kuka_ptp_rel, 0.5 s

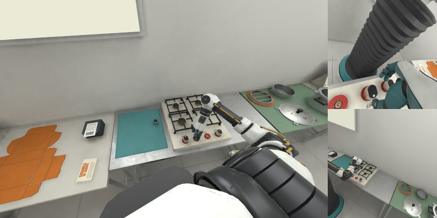R joints -5 56 105 92 -105 -103, 270 -382 137, 0 1 -100, -53 85 1, 52, tips 15 13 124, 24 80 125, 6 80 125, -10 40 66, -21 39 59. Torso joints 460. Base. Head -26 49. Camera 59 -41 760, 59 -28 -75, -44 -90 0

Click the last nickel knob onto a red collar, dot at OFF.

PTP_REL {A1 9.50, A2 -10.49, A3 -2.60, A4 -6.85, A5 -3.55, A6 11.57}
GRIP(52.3)
